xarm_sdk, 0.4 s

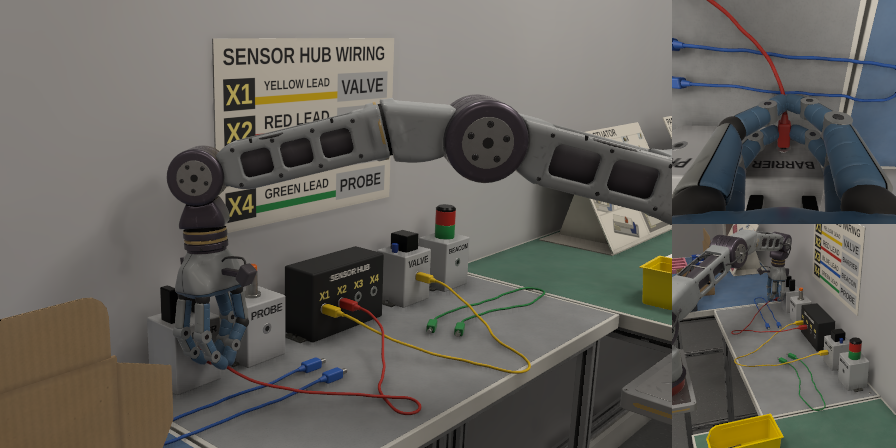R 812 543 65, -11 0 -99, -5 100 0, 0, tips 19 -2 146, 18 7 148, -18 12 146, -18 -12 146. Camera -12 1177 513, 67 -70 -24, -72 -69 1
arm.set_servo_cartesian([812.0, 542.6, 65.1, 179.9, -6.3, -177.1])
arm.set_gripper_position(0)
arm.move_thumb(18.8, -1.6, 146.3)
arm.move_index(18.4, 7.4, 148.0)
arm.move_middle(-18.4, 12.1, 146.0)
arm.move_ring(-18.4, -12.4, 145.8)

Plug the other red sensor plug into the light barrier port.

arm.set_servo_cartesian([822.0, 541.1, 66.1, 179.8, -5.8, -177.2])
arm.move_thumb(18.6, 23.0, 130.2)
arm.move_index(18.4, -30.6, 122.5)
arm.move_middle(-18.4, -21.4, 125.7)
arm.move_ring(-18.4, 20.9, 126.2)
